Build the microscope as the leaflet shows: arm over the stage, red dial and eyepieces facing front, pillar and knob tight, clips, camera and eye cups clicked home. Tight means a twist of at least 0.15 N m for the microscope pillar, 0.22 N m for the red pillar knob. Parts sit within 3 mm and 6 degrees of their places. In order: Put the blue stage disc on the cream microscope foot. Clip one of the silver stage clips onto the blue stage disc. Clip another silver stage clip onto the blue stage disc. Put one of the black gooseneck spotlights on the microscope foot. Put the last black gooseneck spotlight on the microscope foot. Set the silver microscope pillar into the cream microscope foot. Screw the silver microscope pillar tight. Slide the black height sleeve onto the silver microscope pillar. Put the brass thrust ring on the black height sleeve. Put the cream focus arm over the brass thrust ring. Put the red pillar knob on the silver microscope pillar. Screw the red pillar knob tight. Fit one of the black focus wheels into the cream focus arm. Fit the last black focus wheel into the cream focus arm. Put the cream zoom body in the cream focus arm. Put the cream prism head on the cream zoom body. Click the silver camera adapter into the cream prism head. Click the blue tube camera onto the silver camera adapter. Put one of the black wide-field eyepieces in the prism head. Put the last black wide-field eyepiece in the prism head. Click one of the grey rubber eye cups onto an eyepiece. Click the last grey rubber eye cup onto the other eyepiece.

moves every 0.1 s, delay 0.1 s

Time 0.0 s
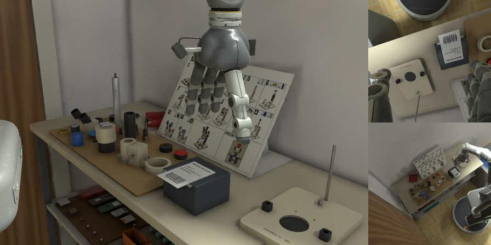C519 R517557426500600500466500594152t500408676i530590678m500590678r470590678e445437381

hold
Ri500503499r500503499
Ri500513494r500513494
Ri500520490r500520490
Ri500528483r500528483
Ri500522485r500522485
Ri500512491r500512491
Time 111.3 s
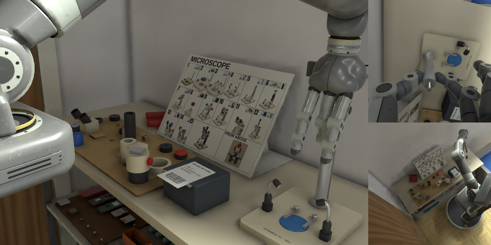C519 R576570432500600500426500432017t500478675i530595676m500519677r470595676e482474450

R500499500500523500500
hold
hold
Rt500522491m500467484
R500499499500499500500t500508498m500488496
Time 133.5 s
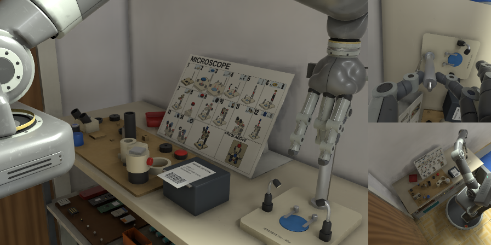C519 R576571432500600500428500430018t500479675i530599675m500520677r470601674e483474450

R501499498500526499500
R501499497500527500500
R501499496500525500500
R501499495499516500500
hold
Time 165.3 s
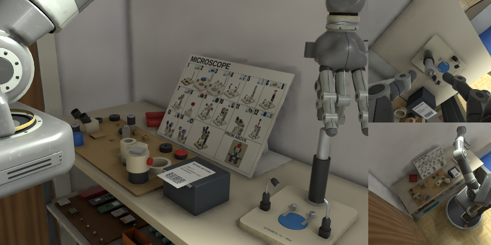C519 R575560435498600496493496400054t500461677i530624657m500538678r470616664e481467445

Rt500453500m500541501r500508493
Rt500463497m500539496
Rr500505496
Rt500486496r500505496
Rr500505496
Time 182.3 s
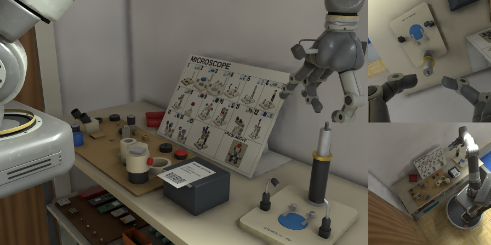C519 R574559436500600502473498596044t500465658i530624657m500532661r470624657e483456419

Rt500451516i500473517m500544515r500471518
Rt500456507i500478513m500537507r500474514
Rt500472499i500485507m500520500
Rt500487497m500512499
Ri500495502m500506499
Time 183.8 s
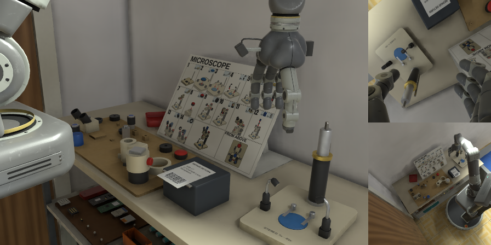C519 R548561449501600502493498600115t500426677i530566678m500565678r470565678e465444423

R452513525500510501500t500509499i500488500m500489500r500488500e474490508
R451513525501511500500t500509499i500488500m500489500r500488500
R451513526501511500500t500510500i500488500m500488500r500488500
R452512525500511501500t500510500i500490500m500489500r500490500
R452512524500510501500t500511500i500495500m500495500r500495500
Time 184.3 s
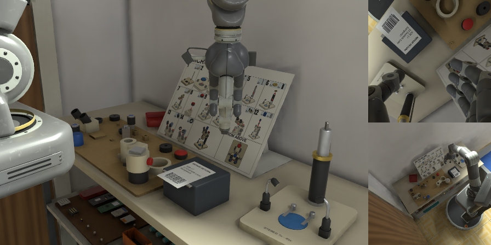C519 R521569463502600502514497599087t500438676i530547678m500548678r470547678e451439426

R451513525500510500500t500511500i500496500m500496500r500497500
R452513525500511500500t500511500i500498500r500498500
R452513525501511501500t500501500i500499500m500499500r500499500
R452513525501511501500t500507499i500495499m500495499r500495499
R452513525501511500500t500503500i500499500m500499500r500499500
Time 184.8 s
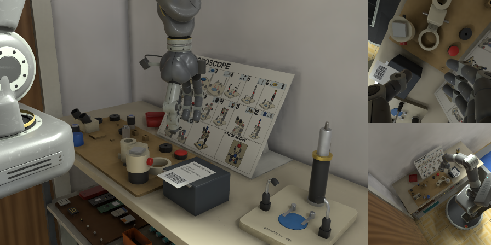C519 R494576477502600502535498594066t500452676i530541678m500541678r470541678e441437429

R452513525500510500500t500505500
R455513522500509501500t500506500i500499500m500498500r500498500
R462514519501508501500t500503500i500501500m500501500r500501500
R472516515501507500500
R482517509
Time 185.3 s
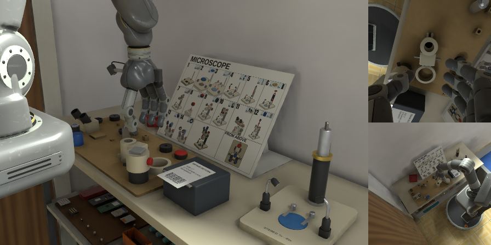C519 R470583490502600502552497586058t500457676i530539678m500539678r470539678e434438436

R491513504501502501500
R497506501
hold
R500499500500499500500
hold
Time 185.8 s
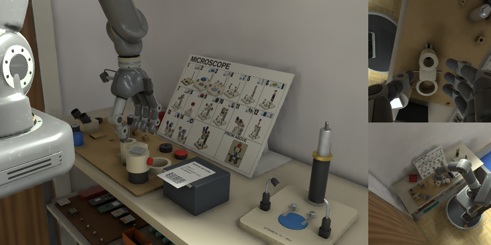C519 R465589493502600503556497583059t500457676i530540678m500540678r470540678e433440441

R501500500
hold
hold
hold
hold
R500514500
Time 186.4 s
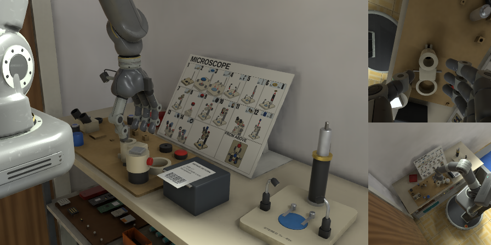C519 R465589493502600502555497584059t500457676i530540678m500540678r470540678e433440441

R499527500
R499527500
R500519500
R500510499
hold
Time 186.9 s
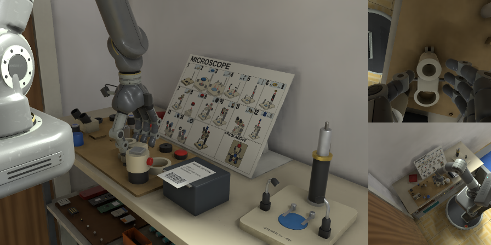C519 R465600493502600502555497584059t500457676i530540678m500540678r470540678e437445449

hold
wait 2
Rt500504500i500496500m500496500r500496500
Rt500505500i500495500m500495500r500495500
Rt500505500i500495500m500495500
Rt500505500i500495500m500495500r500495500
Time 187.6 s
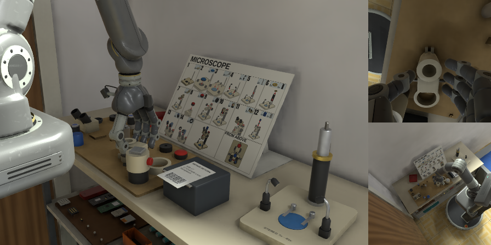C519 R465600493502600502555497584055t500460676i530537678m500538678r470538678e437445449

Rt500505500i500495500m500495500r500495500
Rt500505500i500495500m500495500r500495500
Rt500505500i500495500m500495500r500495500
Rt500499500i500495500m500495500r500495500
Rt500499500i500495500m500495500r500495500
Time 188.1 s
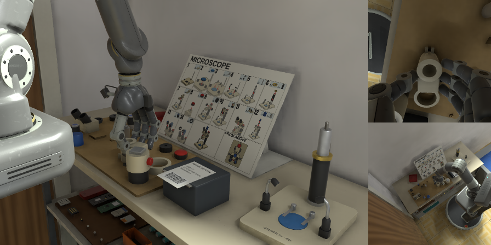C519 R464600493502600502555497584042t500465676i530530678m500530678r470531678e437445449

Ri500495500m500500499r500501500
Rt500502500i500500499m500499500r500500499
Rt500514496i500496498m500494498r500494498
Rt500526492i500489497m500487497r500487497
Rt500533487i500484495m500482494r500483495
Rt500531488i500484495
Rt500531488i500484495r500483495
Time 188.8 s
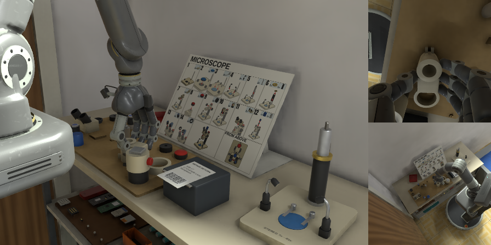C519 R465600493502600502555497584038t500467675i530527678m500528678r470528677e437446449

Rm500482495
hold
R500499501
hold
R500499500
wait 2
R500488500
R500476500
R500461500
R500450499500501500500
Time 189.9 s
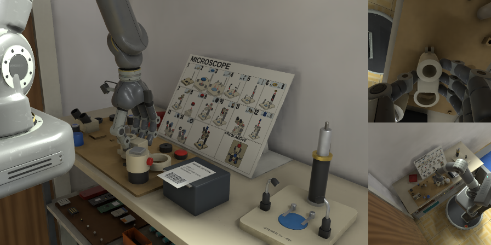C519 R465595493502600503555497584038t500467675i530527677m500528678r470528678e435443446

R503444499500502500500
R506444496499503500500
R518451489499508500500
R532459483499515500500
R543472477499520501500
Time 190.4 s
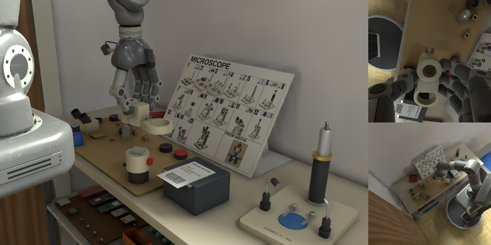C519 R468568491502600503560496580038t500467675i530527677m500528678r470527678e429433425

R548483473499522501500
R549488472499523500500
R549489471499523500500
R549489472499523500500
R549489472499523499500
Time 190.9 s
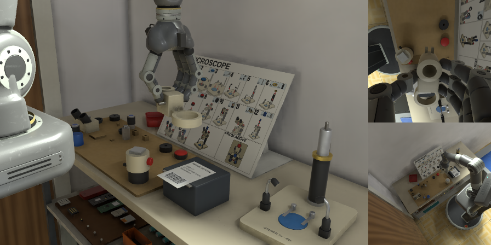C519 R493558476501600502587498549038t500467675i530527677m500528678r470527678e432433420

R549489472499523499500e512504510
R549489472499523500500
R549489472499523500500
R549489471500523499500
R549489471500523499500
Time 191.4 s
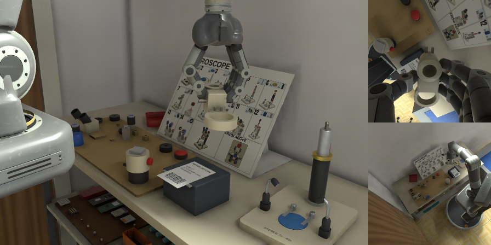C519 R521552460501600500600499506038t500467675i530527677m500528678r470527678e441436425

R549489472499523499500
R549489473499523499500
R548489472499523499500
R548488472499523499500
R547489473500522499500
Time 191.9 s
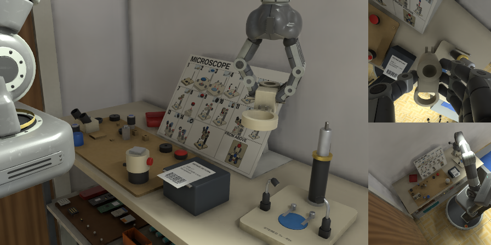C519 R548547445501600499592499462038t500467675i530527677m500528678r470527678e456443432

R543493475500520499500
R536497478500517499500
R525504485499512499500
R515509492499507499500
R506506497500503499500
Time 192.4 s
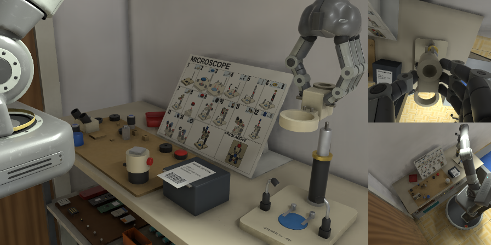C519 R569545432501600498573498432038t500467675i530527677m500528678r470527678e472453434

hold
R499498499
hold
hold
hold
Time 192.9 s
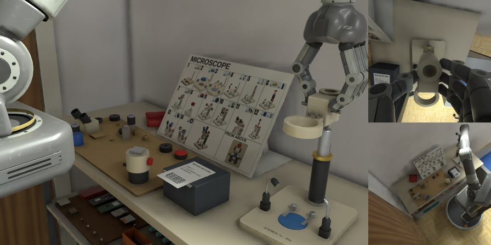C519 R571547431502600498572497430038t500467675i530527677m500528678r470527678e474455434

R500499500499500500500
R501501501498499500500
R501503502498499500500
R501503501498500500500
R500503500
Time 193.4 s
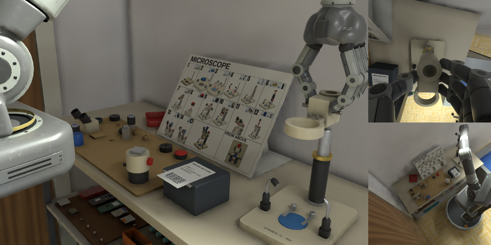C519 R572548432502600496572496431038t500467675i530527677m500528678r470527678e474455435

R500504500
R499504500
R499503499
R500503500
R500504500
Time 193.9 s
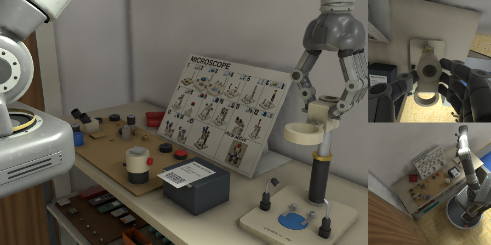C519 R572551431502600495572495431038t500467675i530527677m500528678r470527678e475456436

R500504500
R499503500
R499502500
R500503500
R500504500
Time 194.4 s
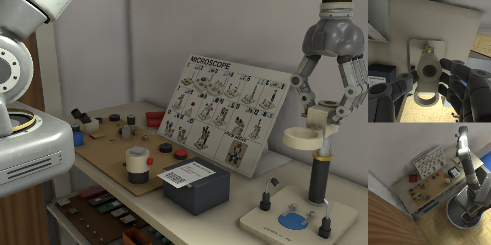C519 R572554431502600495572495431038t500467675i530527678m500528678r470527678e475457437

hold
hold
hold
R500507501
R500515501500499501500
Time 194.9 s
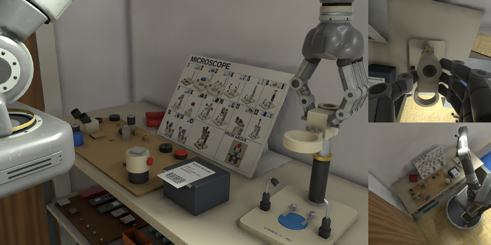C519 R572555431502600495572495431038t500467675i530527678m500528678r470527678e476457437

R500516500
R500511501
R499504501
Rt500530489m500482494r500482494
hold
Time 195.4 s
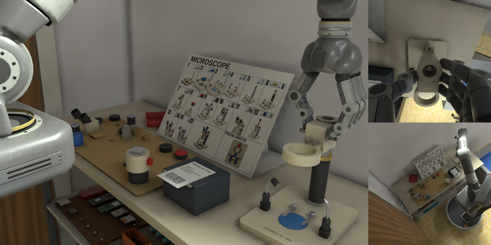C519 R572562431501600495573496431038t500467675i530527678m500528678r470527678e478460438

hold
R500500501
R500502501
R500504501
R500504501
R500504501
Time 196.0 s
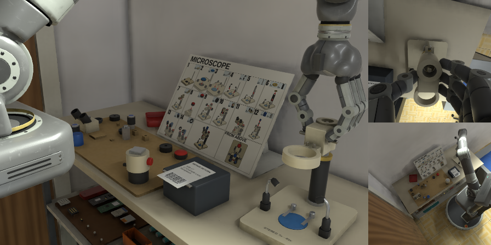C519 R572564431501600495573496431038t500467675i530527677m500528678r470527678e478460438

R500504501
R500505501
R500505501
R500504501
R500504501
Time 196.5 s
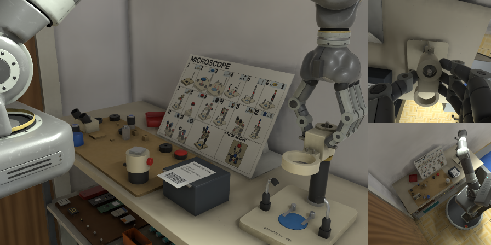C519 R572567431501600495573496431038t500467675i530527677m500528678r470527678e479461438

R500503501
hold
R500499501
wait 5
R500500501500500500500t500520494i500490497m500488496r500488496
Rt500505499i500497499m500497499r500497499
Rt500499500i500501500m500501500r500501500
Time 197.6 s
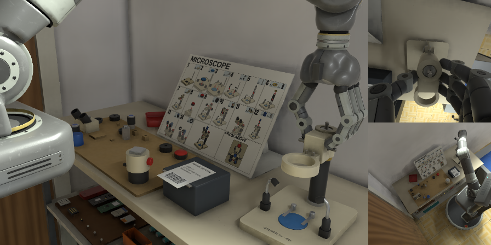C519 R572568431501600495573496431038t500467675i530527677m500528678r470527678e479461438

Rt500498500i500502500m500502500r500502500
Rt500497500i500503500m500503500r500503500
Rt500495500i500507500m500507500r500507500
Rt500490500i500511500m500511500r500511500
Rt500494500m500509500r500509500
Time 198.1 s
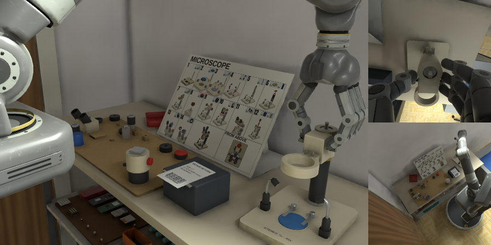C519 R572568432501600495573496431049t500462676i530533678m500534678r470533678e479461439

Rm500505500r500505500
hold
R499496500
R500484500
R500472500
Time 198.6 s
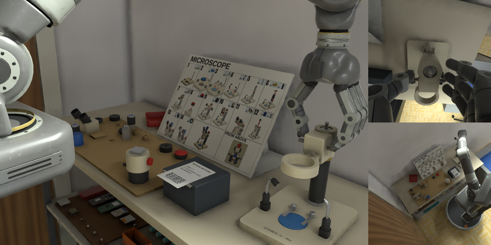C519 R572566431501600495573496431060t500457676i530540678m500540678r470540678e479461438

R500467500
R500473500
R500494500
R500511500
R500511500
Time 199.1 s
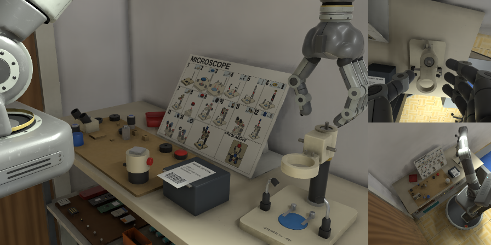C519 R572556431502600495573496431060t500457676i530540678m500540678r470540678e476457436

hold
hold
hold
Rt500499500i500502501m500501500r500502501
Rt500490503i500517503m500510502r500517503
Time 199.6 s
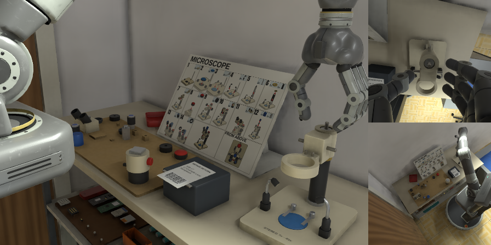C519 R572558431501600495573496431060t500457676i530540678m500540678r470540678e477458437

Rt500473505i500540502m500527504r500540502
Rt500462503i500570485m500539502r500570485
Rt500460498i500564478m500539497r500564478
Ri500537483r500542479
Ri500515490r500518488
